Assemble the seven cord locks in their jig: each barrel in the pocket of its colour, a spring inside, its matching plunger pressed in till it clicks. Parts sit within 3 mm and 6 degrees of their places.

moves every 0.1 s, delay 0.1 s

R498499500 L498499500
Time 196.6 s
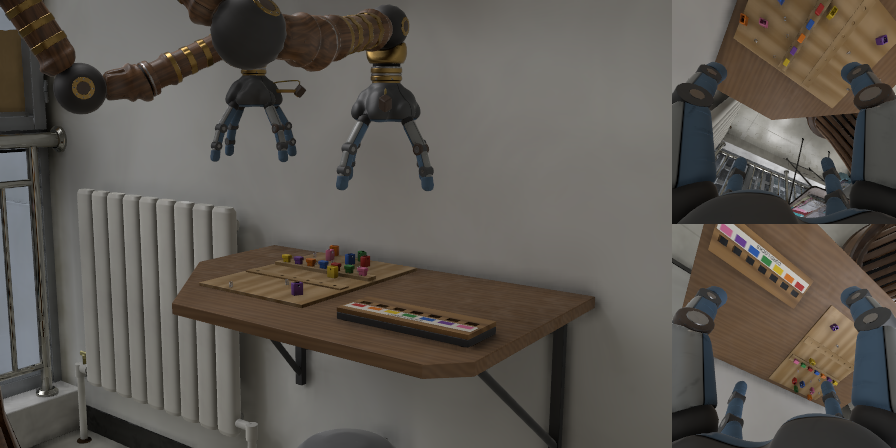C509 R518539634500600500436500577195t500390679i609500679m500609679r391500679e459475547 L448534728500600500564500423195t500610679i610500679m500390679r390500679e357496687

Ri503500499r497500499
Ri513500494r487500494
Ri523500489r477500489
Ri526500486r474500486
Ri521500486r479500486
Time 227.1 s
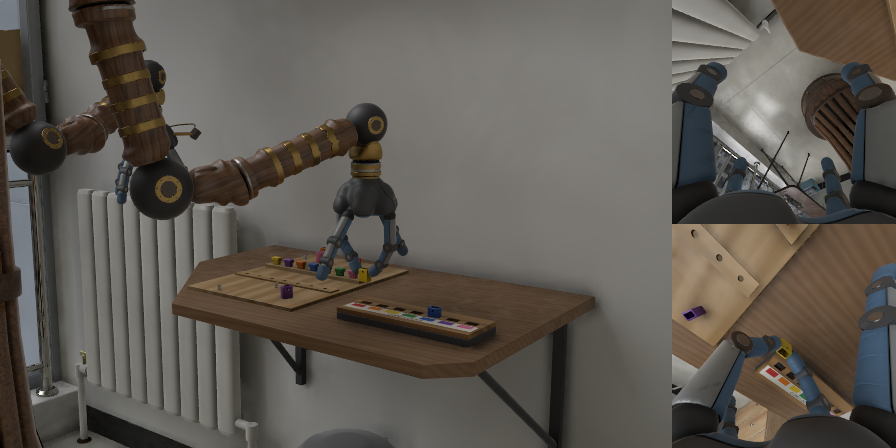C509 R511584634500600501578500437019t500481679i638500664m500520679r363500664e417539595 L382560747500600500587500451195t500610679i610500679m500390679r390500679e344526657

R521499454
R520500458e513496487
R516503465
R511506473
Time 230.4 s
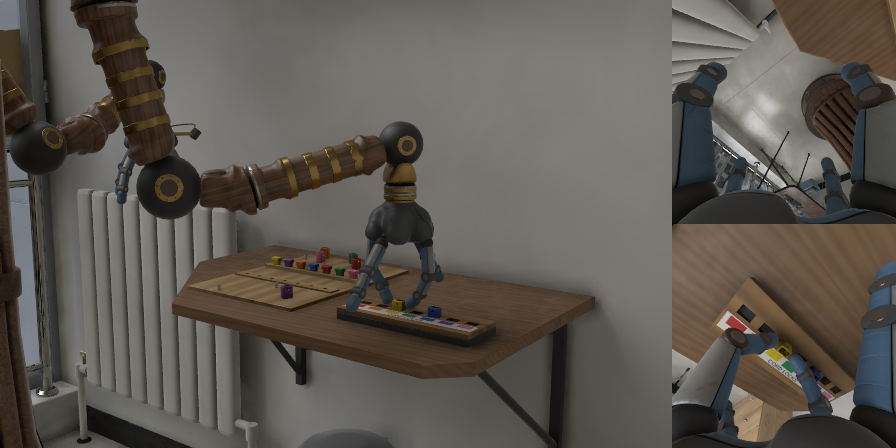C509 R523591610500600500578500437030t500475679i641500662m500525679r355500658e421538590 L382560747500600500587500451195t500610679i610500679m500390679r390500679e344526657

R494475525500503500500r497500497
R492480538500509500500r498500498
R490490548500514501500i504500496r498500498
R490496552500518501500r497500497
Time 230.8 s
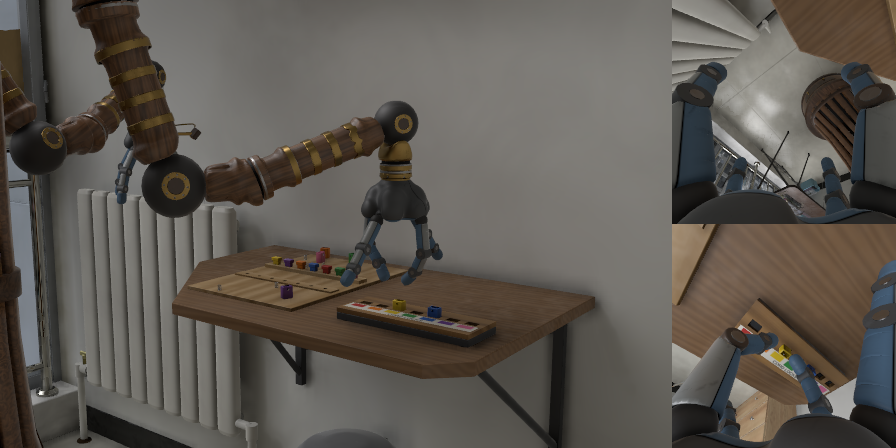C509 R521582620501600500573499432030t500475679i643500660m500525679r356500659e423537592 L382560747500600500587500451195t500610679i610500679m500390679r390500679e344526657

R490498552501521500500i503500497
R490498551501523499500i505500496e510496511
R489499551501524500500e512496512
R490499551501526500500i503500497e513495515
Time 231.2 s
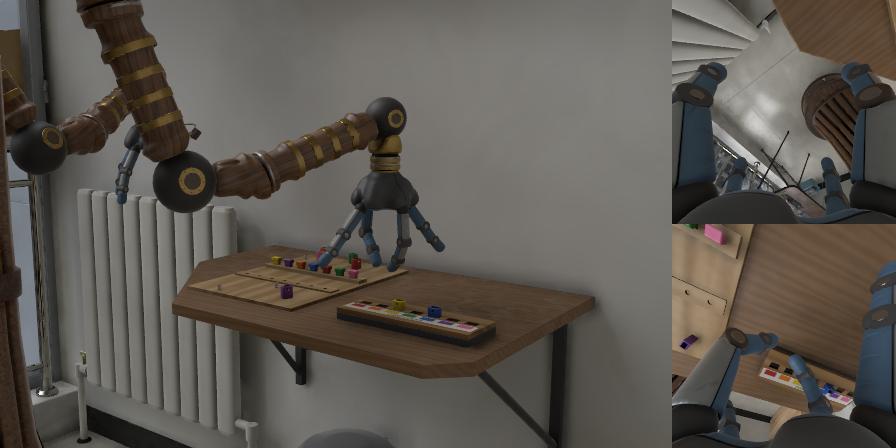C509 R517581646500600499545499411030t500475679i645500659m500525679r356500660e429535598 L382560747500600500587500451195t500610679i610500679m500390679r390500679e343526657

R490499552501527500500
R490499551501527500500
R490499551501527499500
R490498551501527499500
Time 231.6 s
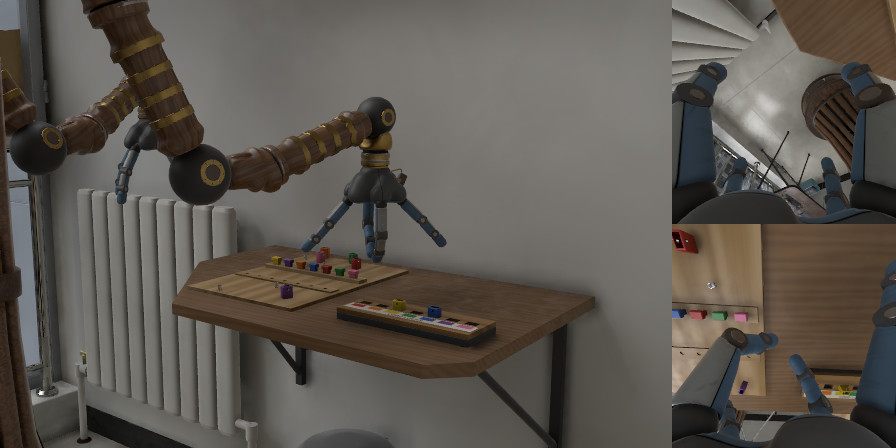C509 R514581666499600499511499401030t500475679i646500657m500525679r356500660e433533605 L382560747500600500587500451195t500610679i610500679m500390679r390500679e343526657

R490498551501527499500
R490498551501526500500
R490498549501523500500e514487526
R492499539501517499500e512489521
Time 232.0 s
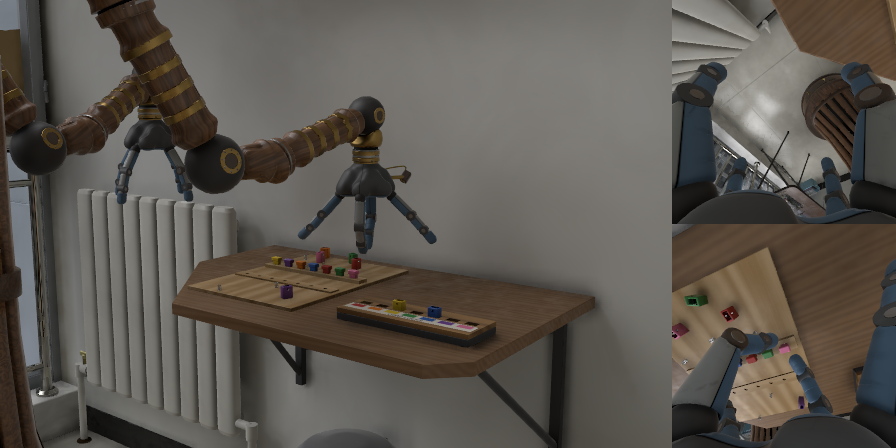C509 R511581689500600499470499405030t500475679i646500657m500525679r356500660e438529616 L382560747500600500587500451195t500610679i610500679m500390679r390500679e343526657

R494499527501512499500
R495499523501510500500e502494518
R496499522501510500500e494495525
R495502519501509500500e486496530
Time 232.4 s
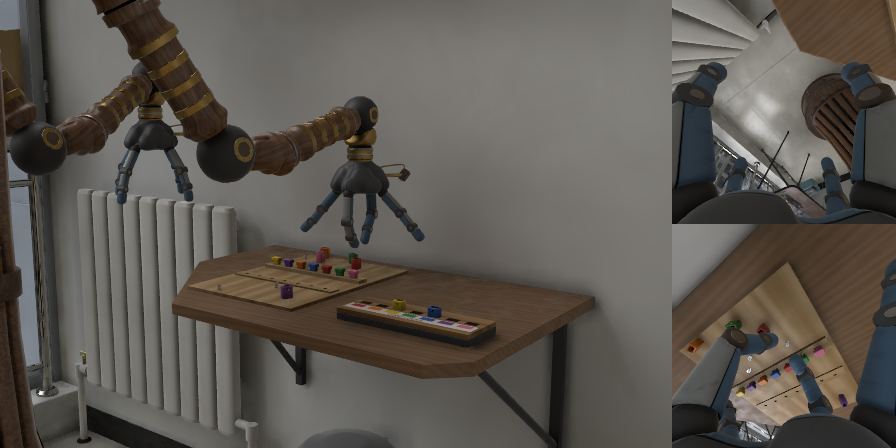C509 R509581703500600500450500413030t500475679i646500657m500525679r356500660e442526625 L382560747500600500587500451195t500610679i610500679m500390679r390500679e343526657

R495503517500507499500e481497530
R495505513500505499500e484497526
R496507507500503499500e491498515
R499505501
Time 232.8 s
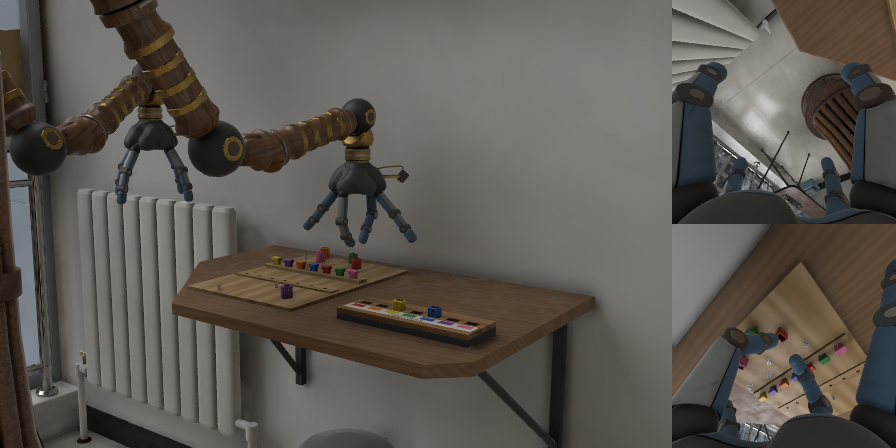C509 R507584712499600500440500420030t500475679i646500657m500525679r356500660e434524638 L382560747500600500587500451195t500610679i610500679m500390679r390500679e343526657

R499502499
R499500499
hold
hold
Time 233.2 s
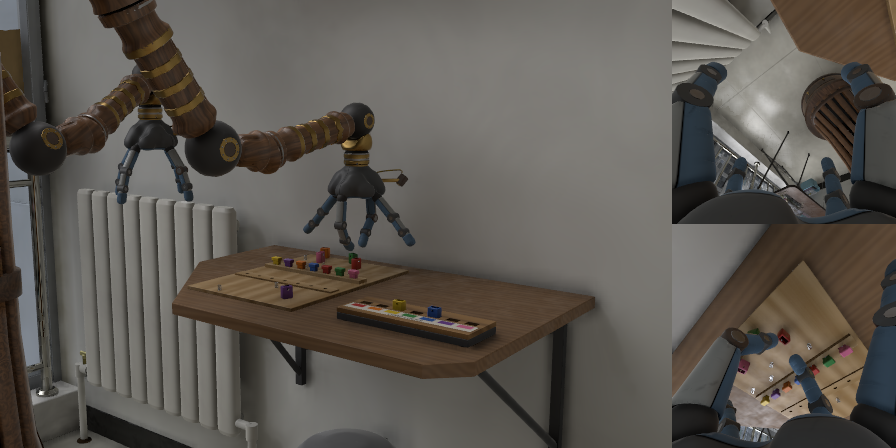C509 R507585712500600500440500420030t500475679i646500657m500525679r356500660e434524637 L383560747500600500587500451195t500610679i610500679m500390679r390500679e343526657

hold
R499498500
R499497499
hold
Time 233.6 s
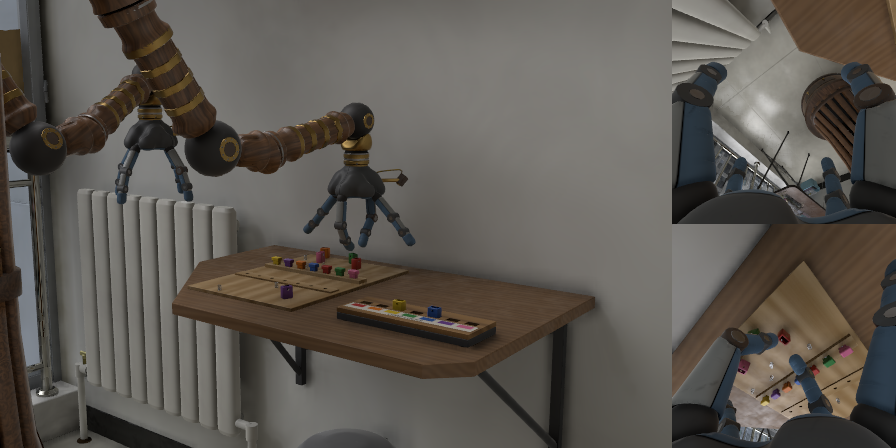C509 R507585712500600500440500420030t500475679i646500657m500525679r356500660e434525637 L382560747500600500587500451195t500610679i610500679m500390679r390500679e343526657

R499497499
R498497500500499500500
R498496500500494500500
R499495500500489500500
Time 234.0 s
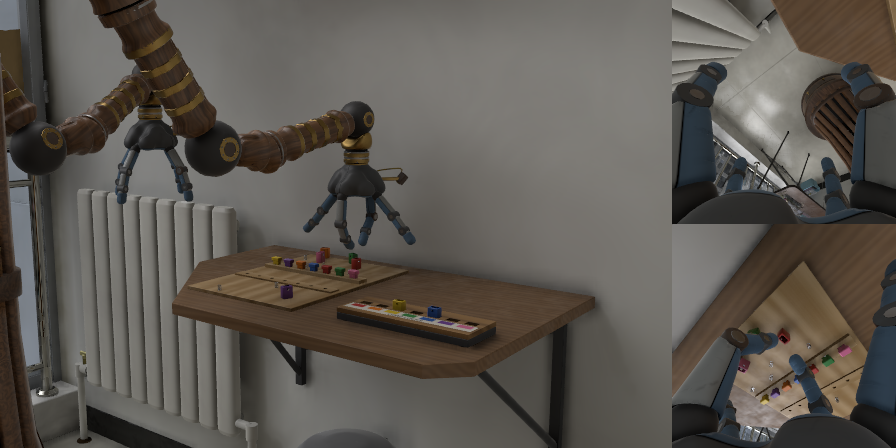C509 R507584712500600500441500419030t500475679i646500657m500525679r356500660e434525637 L382560747500600500587500451195t500610679i610500679m500390679r390500679e343526657

R499495499500485500500
R498495499500482500500
R498494498500479500500
R497493498500478500500
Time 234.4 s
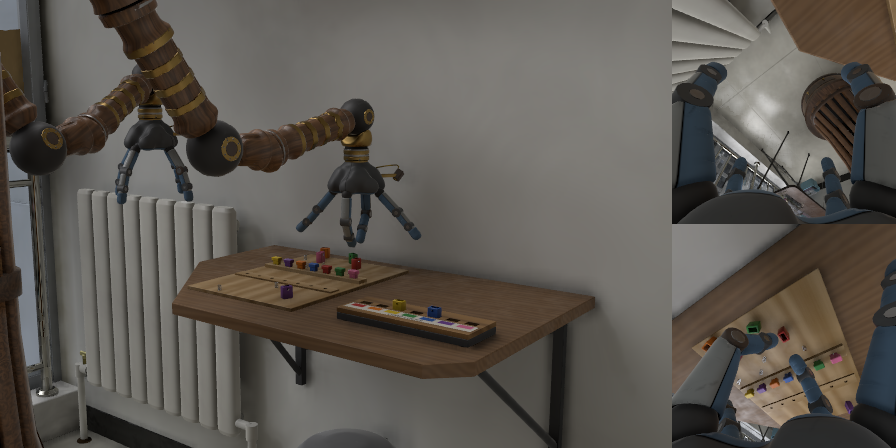C509 R507582712500600500467500406030t500475679i646500657m500525679r356500660e435524636 L382560747500600500587500451195t500610679i610500679m500390679r390500679e343526657

R497494497500476500500
R496494496500474500500
R495495494500473500500
R493495493500472500500
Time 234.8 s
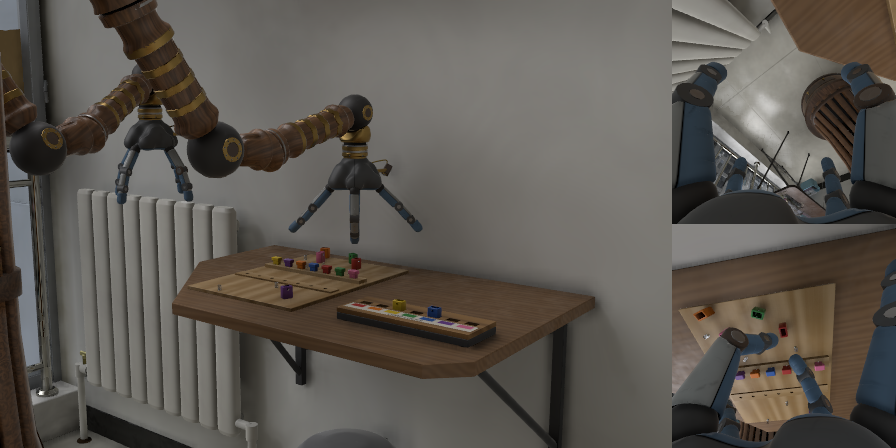C509 R506580710500600500505500400030t500475679i646500657m500525679r356500660e435525634 L382560747500600500587500451195t500610679i610500679m500390679r390500679e343526657

R493495492500471500500
R493495492500470500500
R492496490500469500500
R491497491500469500500e502503489
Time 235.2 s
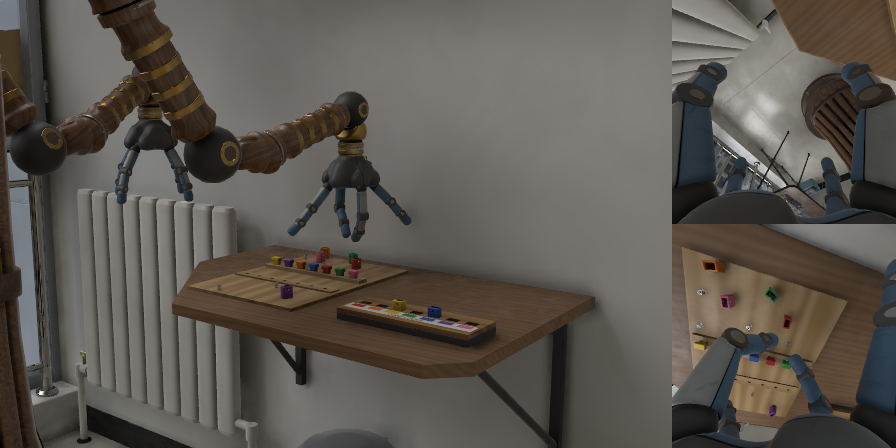C509 R504579707500600500544500410030t500475679i646500657m500525679r356500660e434527631 L382560747500600500587500451195t500610679i610500679m500390679r390500679e343526657

R494499493500468500500
R497501495499468500500
R499503500499468500500
R502503505500468500500
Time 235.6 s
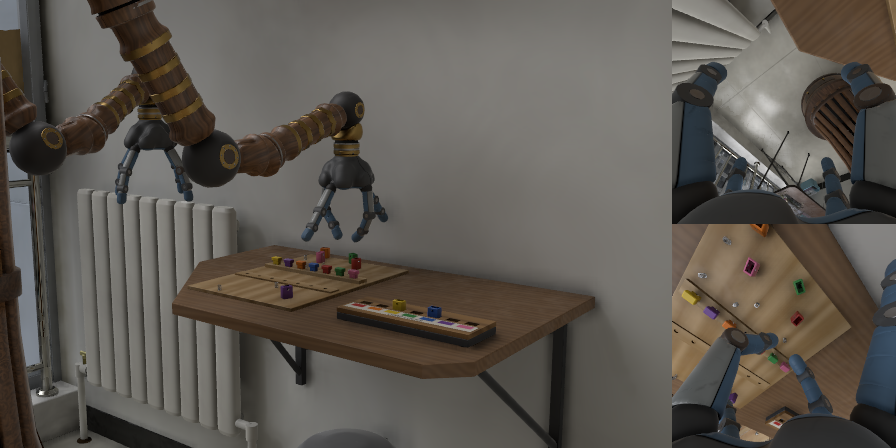C509 R502579705501600500584499446030t500475679i646500657m500525679r356500660e435528626 L382560747500600500587500451195t500610679i610500679m500390679r390500679e343526657

R505503508500468501500
R506503509500468500500
R506503508500469500500
R505502507500469500500
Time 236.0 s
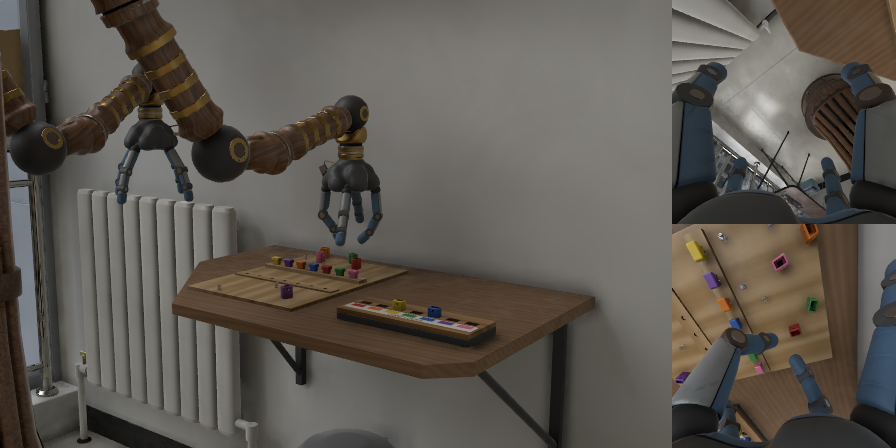C509 R504581708500600500599500487030t500475679i646500657m500525679r356500660e439526627 L383560747500600500587500451195t500610679i610500679m500390679r390500679e343526657

R505502506501470500500
R504503506501472500500e514492501
R502502505500473500500
R501502502500474500500
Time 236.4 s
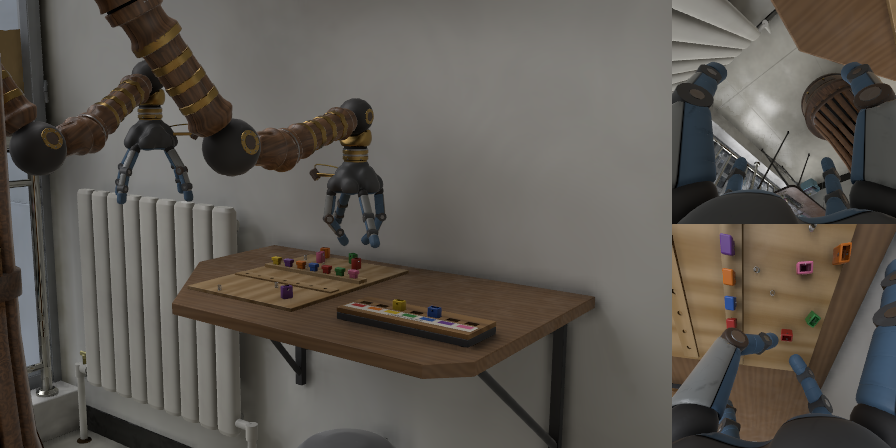C509 R507583711500600500595500531030t500475679i646500657m500525679r356500660e444523628 L382560747500600500587500451195t500610679i610500679m500390679r390500679e343526657

R500501502501475500500
R500501501501477499500
R500501500500479499500
R499501500500480500500
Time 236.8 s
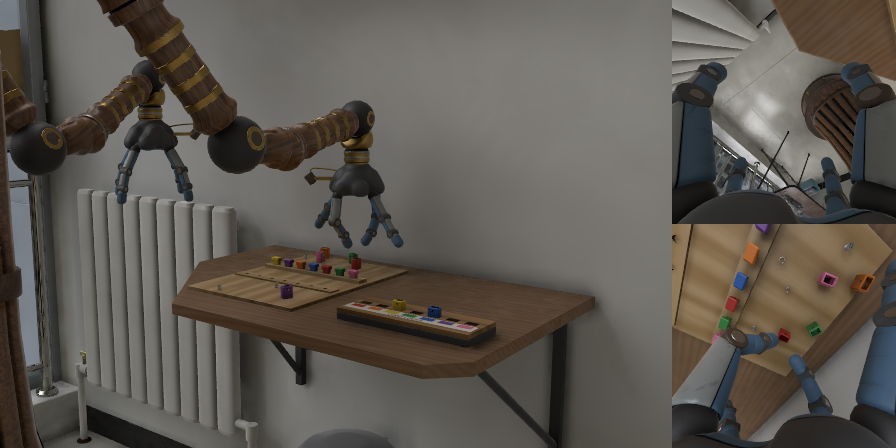C509 R508584712500600500575500567030t500475679i646500657m500525679r356500660e447522627 L382560747500600500587500451195t500610679i610500679m500390679r390500679e343526657

R498500499500483500500
R498500499500487500500
R499500500500492500500
hold
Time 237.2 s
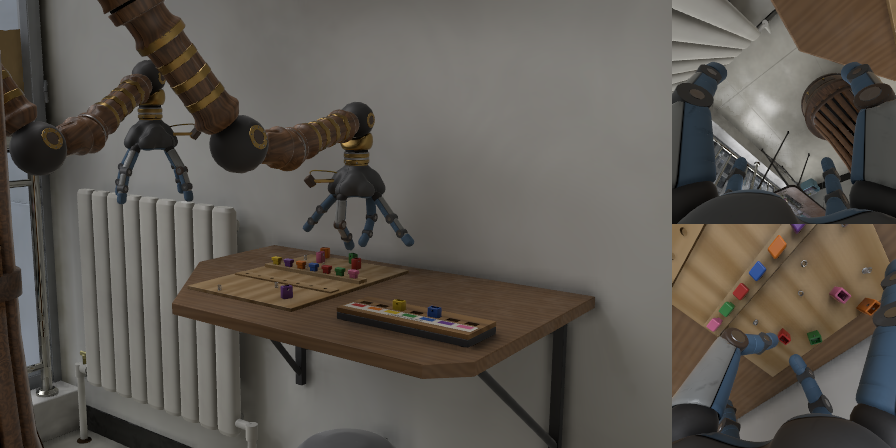C509 R508585712500600500559500581030t500475679i646500657m500525679r356500660e448521626 L382560747500600500587500451195t500610679i610500679m500390679r390500679e343526657

hold
hold
R498499499
hold
hold
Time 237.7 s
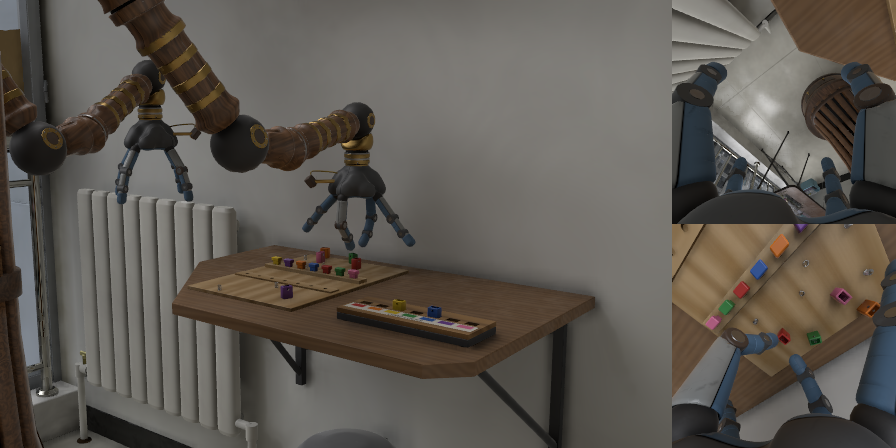C509 R507585712500600500559500581030t500475679i646500657m500525679r356500660e448521626 L382560747500600500587500451195t500610679i610500679m500390679r390500679e343526657

hold
R499504500
R498509500500501500500
R498512499
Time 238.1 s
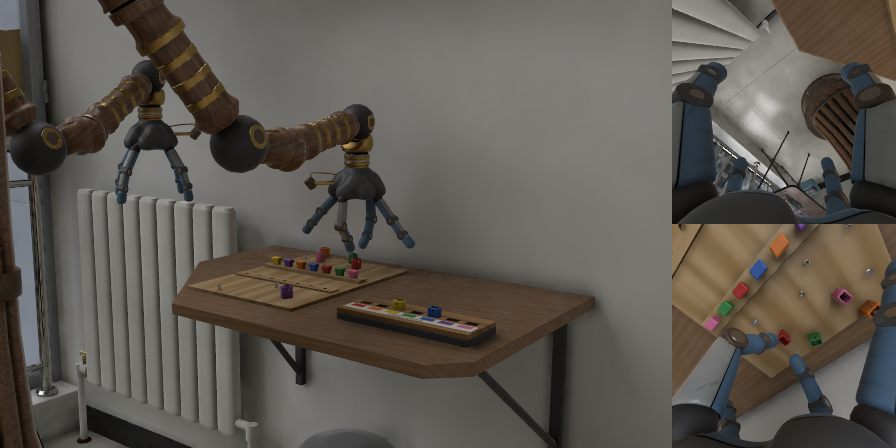C509 R507587712500600500559500580030t500475679i646500657m500525679r356500660e448521626 L382560747500600500587500451195t500610679i610500679m500390679r390500679e343526657

R498513499
R499513499
R499511499t500503500m500497500r498500498
R499506499t500505500m500495500
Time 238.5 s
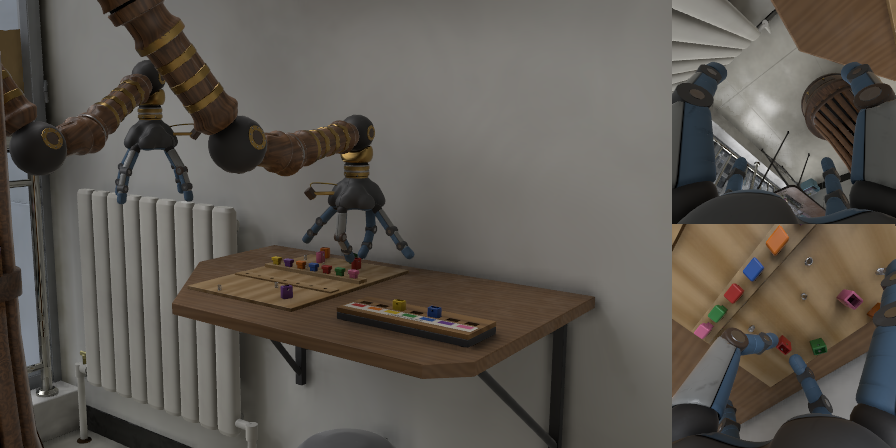C509 R507593712500600500560500580030t500475679i646500657m500525679r356500660e447522626 L382560747500600500587500451195t500610679i610500679m500390679r390500679e343526657

R499502500t500506500m500495500
Rt500506500m500494500
R498499499t500506500m500494500
Rt500502499i499500501m500497498
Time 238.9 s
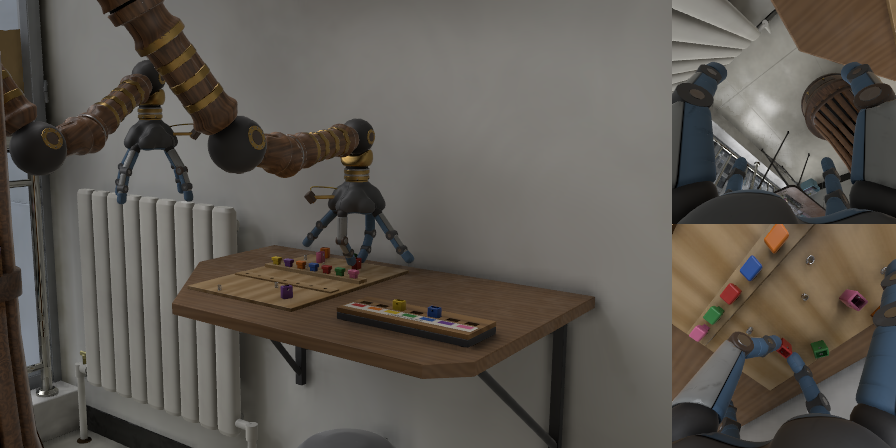C509 R507594712500600500560500580019t500481680i646500657m500520680r357500660e447522627 L382560747500600500587500451195t500610679i610500679m500390679r390500679e343526657

Rt500502498i496500504m500496497r499500499
Ri494500505r501500500
Rr501500501
R499498500
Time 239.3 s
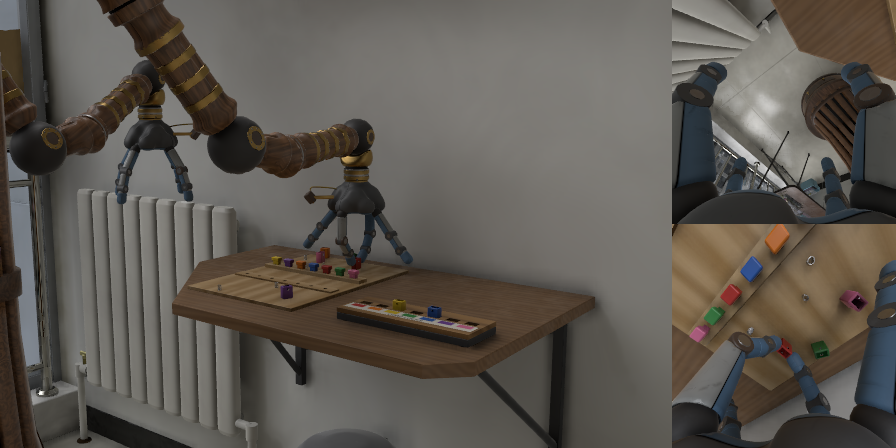C509 R507594712500600500560500580018t500481679i642500661m500520679r360500663e446522626 L382560747500600500587500451195t500610679i610500679m500390679r390500679e343526657

R499493499i497500503r498500498
R499486497
R499479487500498500500e503502490
R499476474500495500500i501500499r503500502e500506482
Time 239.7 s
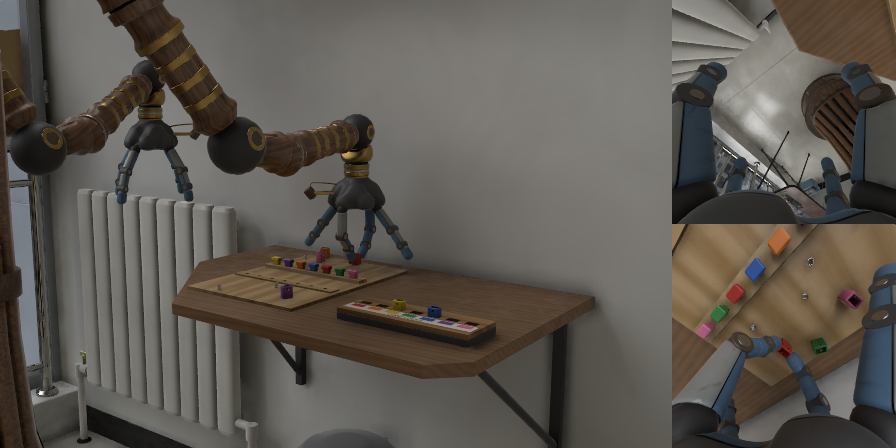C509 R507589710500600500559500581018t500481679i638500664m500520679r359500662e446523624 L382560747500600500587500451195t500610679i610500679m500390679r390500679e343526657

R500481461500489500500
R501489452500484500500
R501496448499479500500
R500499448499476500500
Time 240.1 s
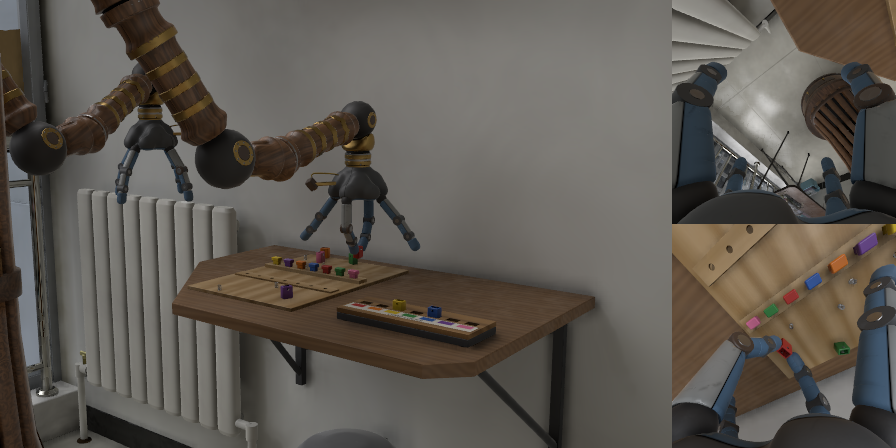C509 R508584693501600501544499590018t500481679i637500665m500520679r362500664e442528614 L382560747500600500587500451195t500610679i610500679m500390679r390500679e343526657

R500500448499474500500
R500500448499472500500
R500500447499470500500
R500500447499470500500
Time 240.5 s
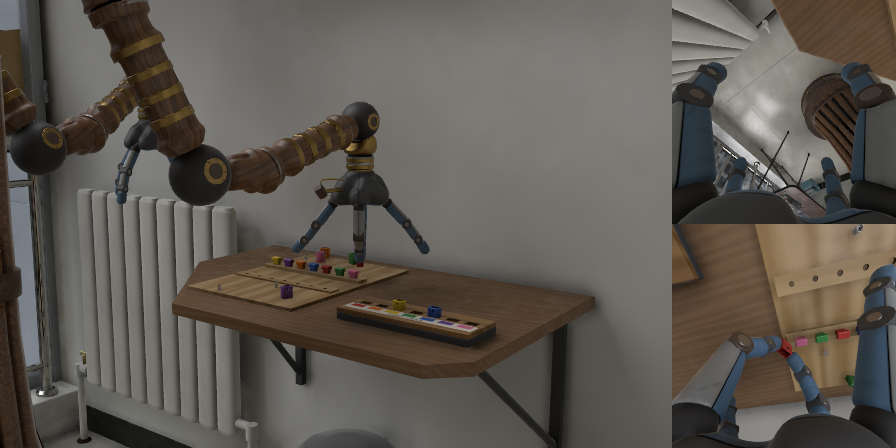C509 R508584668501600501499499600018t500481679i637500665m500520679r362500664e430535600 L382560747500600500587500451195t500610679i610500679m500390679r390500679e344526657

R501499447499470500500e483506481
R501499447498470500500
R501500447498471500500
R500500448499472500500
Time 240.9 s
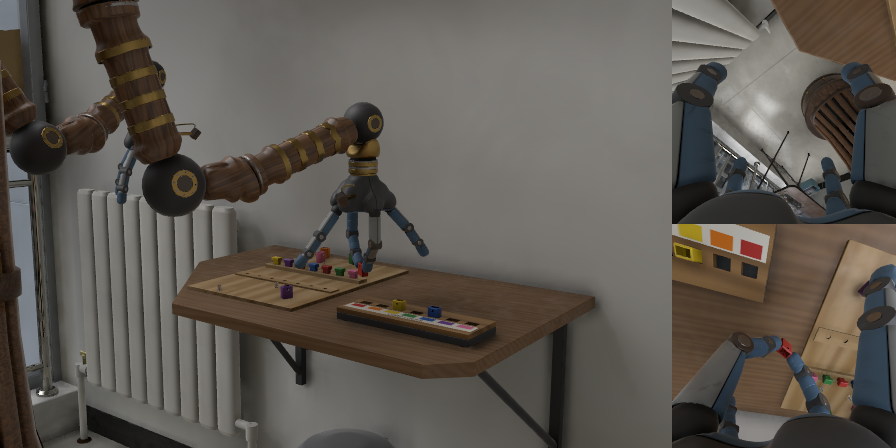C509 R508584648500600501460499592018t500481679i637500665m500520679r362500664e423537594 L382560747500600500587500451195t500610679i610500679m500390679r390500679e344526657

R500500450499475500500
R500501455499477500500
R500504463499481500500
R500506472499485500500
